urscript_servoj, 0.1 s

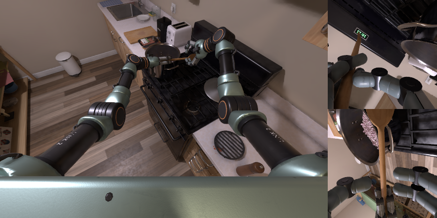R joints 54 1 55 33 -76 157, 776 -133 1246, 51 51 -69, -71 -21 -67, 26, tips 0 -22 130, 12 21 131, -12 21 131. L joints 51 -8 39 57 -48 -128, 789 -16 1207, 59 -73 -35, 54 68 -49, 0, tips 0 -24 118, 12 -29 146, -12 -32 146. Torso joints 944. Base. Head 0 57. Camera 122 -3 1692, 54 0 -84, 0 -100 0
servoj([0.9497, 0.0241, 0.9656, 0.5766, -1.3332, 2.7315]) # right
rq_move(203) # right
set_thumb([0.000, -0.022, 0.130]) # right
set_index([0.012, 0.021, 0.131]) # right
set_middle([-0.012, 0.021, 0.131]) # right
servoj([0.8856, -0.1397, 0.6883, 0.9929, -0.8405, -2.2398]) # left
rq_move(255) # left
set_thumb([0.000, -0.024, 0.118]) # left
set_index([0.012, -0.029, 0.146]) # left
set_middle([-0.012, -0.032, 0.146]) # left
set_torso([0.944])
set_base([0.000, 0.000, 0.0000])
set_head([0.0001, 0.9984])

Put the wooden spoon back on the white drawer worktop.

servoj([0.9568, 0.0224, 0.9491, 0.5758, -1.3262, 2.7277]) # right
rq_move(202) # right
set_thumb([0.000, -0.023, 0.130]) # right
servoj([0.8957, -0.1373, 0.6661, 1.0053, -0.8353, -2.2520]) # left
set_thumb([0.000, -0.029, 0.112]) # left
set_index([0.012, -0.023, 0.145]) # left
set_middle([-0.012, -0.029, 0.146]) # left
set_base([-0.022, -0.026, 0.0462])
